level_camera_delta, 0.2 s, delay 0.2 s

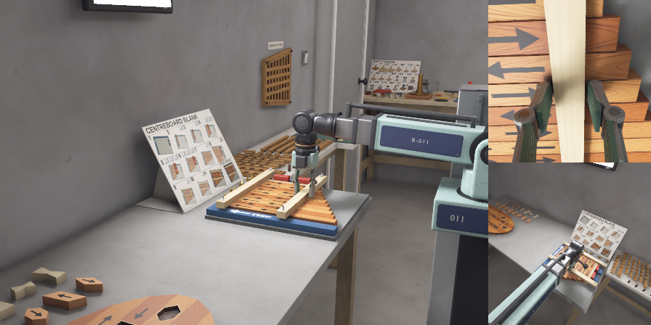R 192 521 1601, 0 100 0, 90 0 -43, 37. Base. Camera 1440, 0 26 97, 100 0 0

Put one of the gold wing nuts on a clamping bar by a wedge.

R500488500500500500499 B500500500
